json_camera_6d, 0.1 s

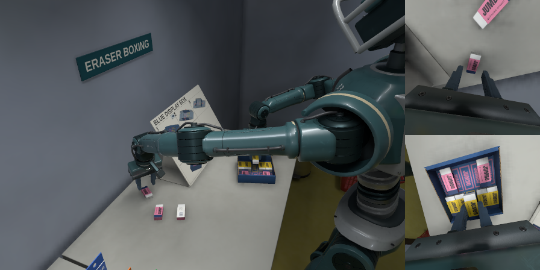R 220 89 1166, 3 87 49, -100 -2 9, 25. L -210 182 1045, -10 75 66, -85 28 -45, 44. Base. Camera 728, -3 -87 -50
{"right": {"position": [0.220, 0.089, 1.166], "rotation": [-0.093, 0.488, -0.868, -0.995, -0.022, 0.094], "gripper": 0.025}, "left": {"position": [-0.210, 0.182, 1.045], "rotation": [0.518, 0.602, -0.608, -0.850, 0.279, -0.447], "gripper": 0.044}, "base": [0.000, 0.000, 0.000]}

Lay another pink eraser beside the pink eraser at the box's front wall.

{"right": {"position": [0.220, 0.089, 1.166], "rotation": [-0.090, 0.487, -0.868, -0.996, -0.023, 0.090], "gripper": 0.022}, "left": {"position": [-0.210, 0.182, 1.046], "rotation": [0.517, 0.606, -0.605, -0.850, 0.278, -0.448], "gripper": 0.044}, "base": [0.000, 0.000, 0.000]}
